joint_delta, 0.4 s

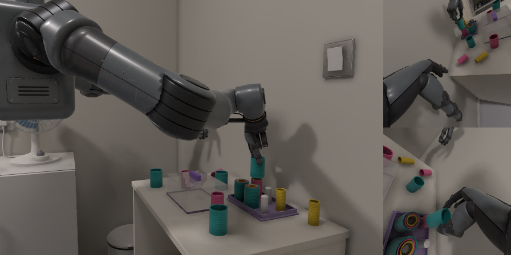R joints 37 51 -43 101 54 -51 -9, 649 -162 132, 24 -11 -97, 60 79 6, 24, tips 16 16 124, 25 68 126, 6 45 63, -13 42 57. L joints 49 59 -42 77 97 -64 -43, 659 283 150, -1 1 -100, -50 87 1, 96, tips 17 13 122, 29 -106 123, 6 -107 125, -18 -107 121. Torso joints 670. Camera 26 -845 319, 49 87 -10, 87 -49 1

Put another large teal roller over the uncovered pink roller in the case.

R490488490483487519493485t502514498i499487497m500500500r500499501
